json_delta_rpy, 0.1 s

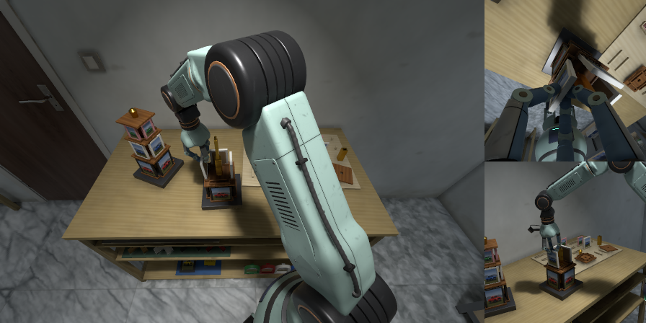R 533 -1 234, -6 -11 -99, -49 -86 12, 3, tips 0 -17 146, 5 3 146, -6 3 146. Base. Head -34 47. Camera 35 166 764, 56 -38 -74, -56 -83 0

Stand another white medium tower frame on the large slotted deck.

{"arm": {"position": {"x": 0.2, "y": -1.4, "z": -1.1}, "rotation": {"roll": -0.4, "pitch": 0.3, "yaw": 0.0}}}
